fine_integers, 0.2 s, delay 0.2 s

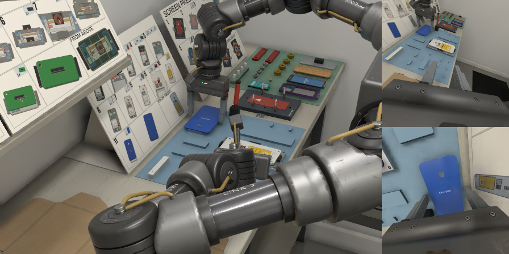R 609 -348 25, 0 0 -100, 100 3 0, 85. L 359 9 144, 20 -88 -44, -98 -22 0, 40. Base. Camera 17 1048 823, 36 -79 -49, -90 -43 4
60930,-34814,2511,-21849,-22560,-35,8507,35943,911,14444,17292,-13897,10846,3977,0,0,0

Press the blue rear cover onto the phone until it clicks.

60936,-34852,2100,-21872,-22564,-46,8507,35943,908,14441,17289,-13897,10847,3977,0,0,-1
